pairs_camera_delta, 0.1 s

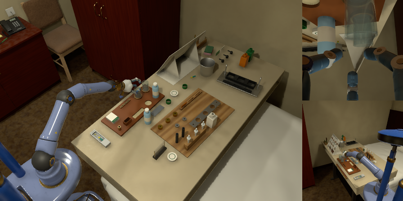R -94 -103 1884, 65 -5 76, -35 -91 24, 40, tips 0 -27 147, 24 14 147, -25 14 147. Base. Camera 2332, -5 -67 -74

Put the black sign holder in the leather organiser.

position x=+3 y=+7 z=-12 rotation rx=+1.0 ry=-0.9 rz=+2.2 grip=-9 thumb thumb_x=+0 thumb_y=+4 thumb_z=-1 index index_x=-7 index_y=-4 index_z=-3 middle middle_x=+6 middle_y=-3 middle_z=-2 | base forward=+0 left=+0 turn_left=+0.0
